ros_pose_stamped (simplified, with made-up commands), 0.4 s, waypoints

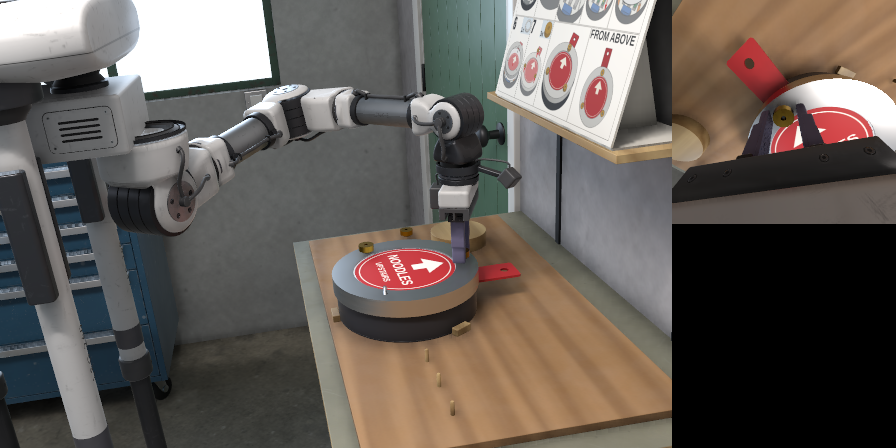R 712 5 102, 0 0 -100, -42 -91 0, 33. Base. Camera 426 -1020 564, 8 93 -35, 99 -12 -10
pose: {position: {x: 0.7120, y: 0.0046, z: 0.1017}, orientation: {x: 0.976, y: -0.217, z: -0.001, w: 0.002}}
gripper: {position: 0.0328}
base: {forward: 0.0000, left: 0.0000, turn_left: 0.000}

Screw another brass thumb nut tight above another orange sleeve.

pose: {position: {x: 0.7120, y: 0.0048, z: 0.1019}, orientation: {x: 0.968, y: 0.252, z: 0.003, w: 0.000}}
